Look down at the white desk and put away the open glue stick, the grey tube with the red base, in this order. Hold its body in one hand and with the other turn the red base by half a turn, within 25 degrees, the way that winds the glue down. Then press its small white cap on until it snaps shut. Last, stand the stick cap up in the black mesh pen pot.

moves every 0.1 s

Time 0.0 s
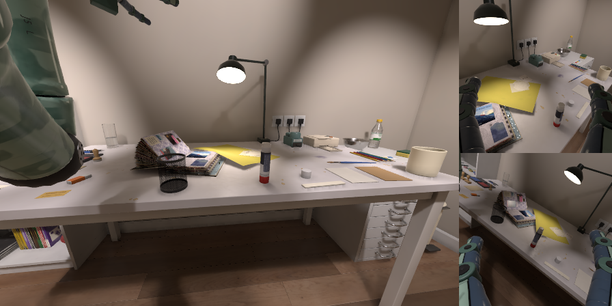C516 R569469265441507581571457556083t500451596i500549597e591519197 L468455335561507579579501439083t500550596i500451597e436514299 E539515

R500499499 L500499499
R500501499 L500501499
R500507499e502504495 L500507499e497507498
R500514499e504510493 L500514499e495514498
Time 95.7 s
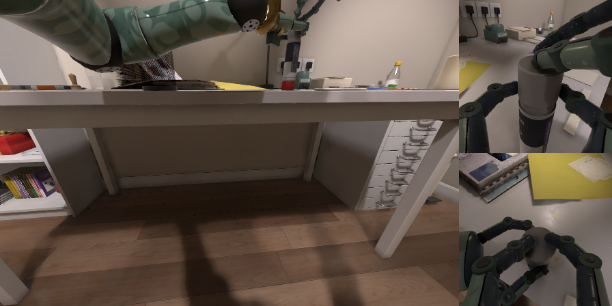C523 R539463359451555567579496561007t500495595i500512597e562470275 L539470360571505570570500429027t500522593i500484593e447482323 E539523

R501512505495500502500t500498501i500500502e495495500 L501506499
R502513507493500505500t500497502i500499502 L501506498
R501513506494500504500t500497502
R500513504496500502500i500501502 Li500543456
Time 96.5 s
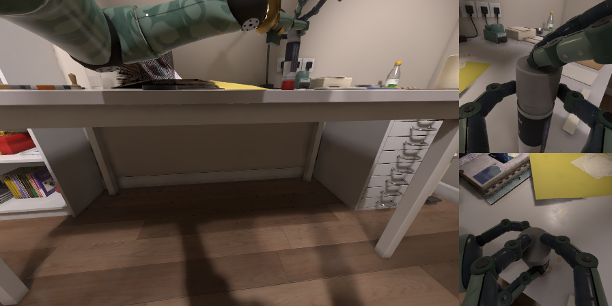C523 R540463359448555565579502561006t500491597i500508597e560466275 L539470360571505570570500429027t500520593i500482594e447482323 E539523

Ri500504503
hold
Rt500498501
Rt500498500
R500512502 L500506501
R500508500t500498500 L500504500
R499504498i500506503 L500502499
R499500498 L501500499
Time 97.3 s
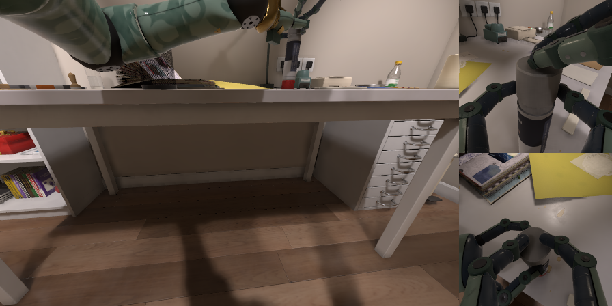C523 R540463359448556565579503561008t500490596i500508597e561466274 L539470359571505570570500429027t500520593i500483594e447482322 E539523

R499498497t500501500 L500500498
R499497497t500501500 L500500497
R500497497i500504501
R500497497i500501499
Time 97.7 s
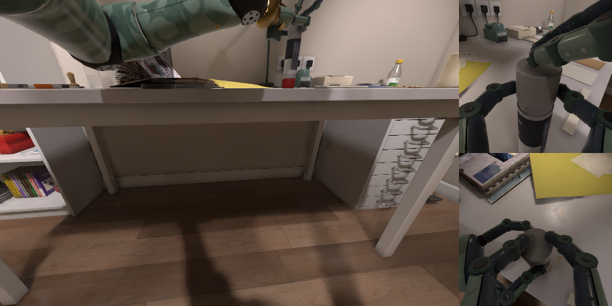C524 R540461358448557564579503561012t500490596i500513599e560465274 L539469359571506570570500429027t500520593i500482594e447481322 E539523

Ri500497498
hold
Ri500497499
hold
hold
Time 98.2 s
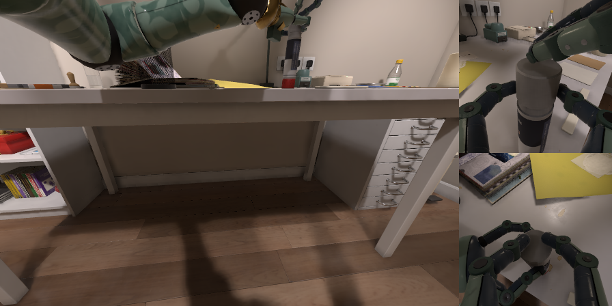C524 R540461358448557564579503561009t500490596i500510597e560464274 L539470358571506570570500429027t500520593i500482594e447481322 E539523

R500501497
hold
hold
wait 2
R500500497 Le499494500
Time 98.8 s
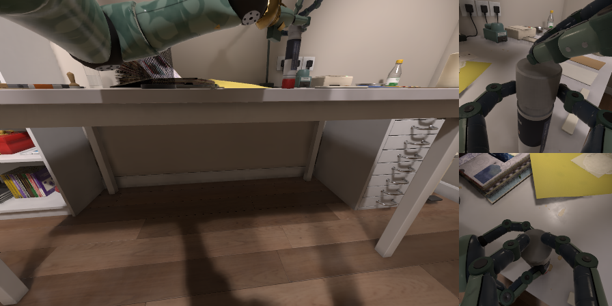C524 R540461358448557564579503561008t500490596i500509597e560465274 L539470358571506570570500429027t500520593i500482594e447481322 E539523

Le498489500
hold
Le499495500
hold
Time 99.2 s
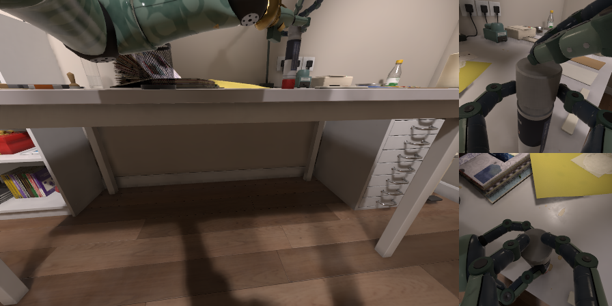C524 R540462358448557564579503561008t500490596i500509597e560465274 L539470358571506570570500429027t500520593i500482594e446478322 E539523

hold
hold
hold
L500499499500500500500
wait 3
Rt500493500i500507500 Lt500471486i500539470
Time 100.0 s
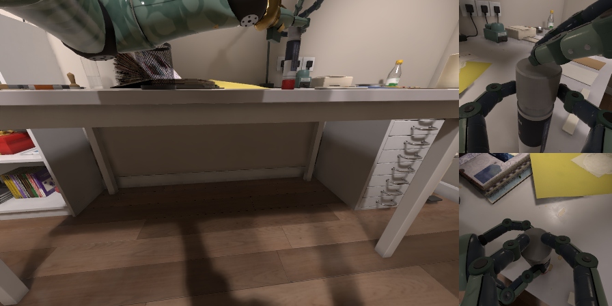C524 R540462358448557564579503561009t500490596i500509597e561466274 L539470359571506570570500429027t500520593i500482594e446478321 E539523

Rt500482500i500519500 Lt500491498i500520493
Rt500483500 Lt500501500i500499501
Lt500502499i500498500
hold
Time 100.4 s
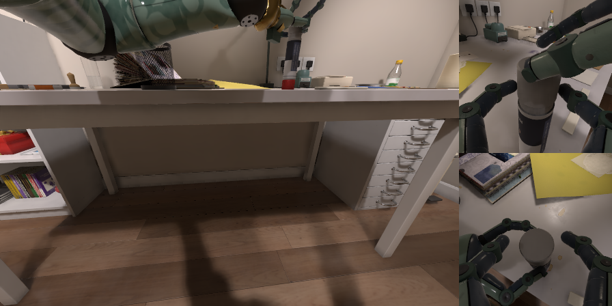C524 R540462358448557564579503561043t500472596i500527597e561466274 L539470359571506570570500429032t500523593i500480595e446478321 E539523

hold
Lt500499500
hold
L500501498
L500510497498500503500t500499500
L500518497496500505500
